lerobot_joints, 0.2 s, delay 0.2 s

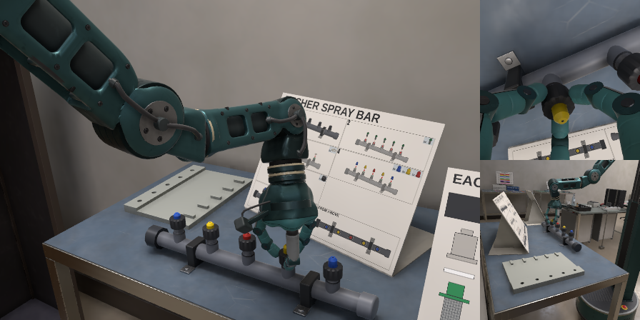R joints -14 32 51 -21 -99 -52, 527 98 87, 10 22 -97, 40 89 24, 26, tips 0 -23 151, 16 9 152, -19 11 153. Torso joints 834. Base. Camera 120 -509 556, 44 82 -37, 87 -49 -6
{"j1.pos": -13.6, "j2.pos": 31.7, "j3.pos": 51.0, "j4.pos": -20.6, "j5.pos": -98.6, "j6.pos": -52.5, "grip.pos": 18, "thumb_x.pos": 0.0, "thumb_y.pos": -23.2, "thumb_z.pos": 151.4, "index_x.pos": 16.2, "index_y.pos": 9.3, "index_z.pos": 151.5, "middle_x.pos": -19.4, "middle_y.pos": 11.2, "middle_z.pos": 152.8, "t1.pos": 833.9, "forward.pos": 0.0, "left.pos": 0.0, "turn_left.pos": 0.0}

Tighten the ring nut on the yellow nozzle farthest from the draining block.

{"j1.pos": -12.1, "j2.pos": 33.3, "j3.pos": 48.2, "j4.pos": 1.1, "j5.pos": -107.7, "j6.pos": 1.8, "grip.pos": 7, "thumb_x.pos": 0.0, "thumb_y.pos": -0.8, "thumb_z.pos": 140.6, "index_x.pos": -11.6, "index_y.pos": -6.6, "index_z.pos": 131.7, "middle_x.pos": 12.4, "middle_y.pos": -7.7, "middle_z.pos": 130.9, "t1.pos": 833.9, "forward.pos": 0.0, "left.pos": 0.0, "turn_left.pos": 0.0}
